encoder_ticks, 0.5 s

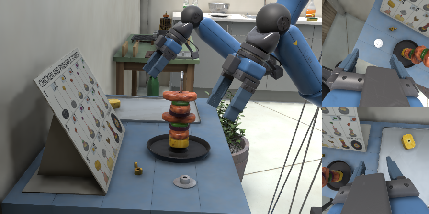R joints -8 14 112 0 -89 0, 613 -138 182, 60 9 -79, 15 -99 0, 64. L joints 17 9 128 6 -109 -8, 504 325 199, 46 4 -88, 10 -100 0, 94. Torso joints 680. Base. Camera 778 1197 474, -14 -94 -30, -99 14 3
1956,2209,3325,2051,1038,2047,64,2244,2145,3507,2114,804,1954,94,680,0,0,2048

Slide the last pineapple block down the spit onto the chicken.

2104,2287,3120,2162,1140,1876,64,2244,2145,3507,2114,804,1954,94,680,0,0,2048
